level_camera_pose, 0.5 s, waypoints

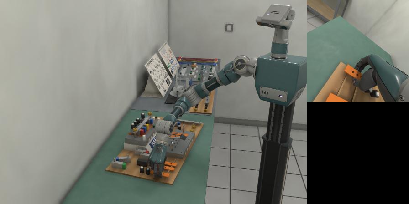R 25 919 1337, 0 100 1, -35 1 -94, 23, tips 15 28 124, 23 67 125, 6 66 125, -10 40 61, -21 40 55. Base. Camera 959, 0 38 93, 100 1 0
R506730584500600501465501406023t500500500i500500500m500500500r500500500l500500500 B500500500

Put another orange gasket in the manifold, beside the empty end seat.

R510716596500600501465501406008t500505499i500497499m500498499r500501497l500501497
